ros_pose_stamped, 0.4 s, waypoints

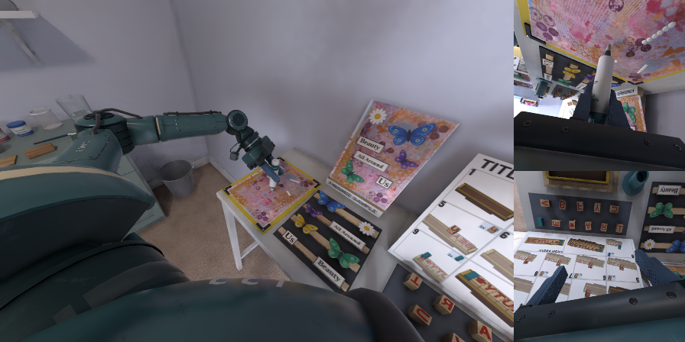R 397 -286 269, 0 0 -100, 0 100 0, 110. L 473 196 100, 5 -71 -70, 100 7 0, 23. Base. Camera 100 44 486, 62 39 -68, 53 -85 0
right_pose: {position: {x: 0.3974, y: -0.2859, z: 0.2687}, orientation: {x: 0.000, y: 1.000, z: 0.000, w: 0.000}}
right_gripper: {position: 0.1100}
left_pose: {position: {x: 0.4734, y: 0.1960, z: 0.0997}, orientation: {x: 0.628, y: 0.675, z: -0.264, w: 0.282}}
left_gripper: {position: 0.0230}
base: {forward: 0.0000, left: 0.0000, turn_left: 0.000}

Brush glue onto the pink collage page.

right_pose: {position: {x: 0.3979, y: -0.2857, z: 0.2686}, orientation: {x: 0.000, y: 1.000, z: 0.000, w: 0.000}}
left_pose: {position: {x: 0.4756, y: 0.1989, z: 0.0866}, orientation: {x: 0.629, y: 0.675, z: -0.262, w: 0.283}}
left_gripper: {position: 0.0132}
base: {forward: 0.0004, left: -0.0002, turn_left: 0.000}
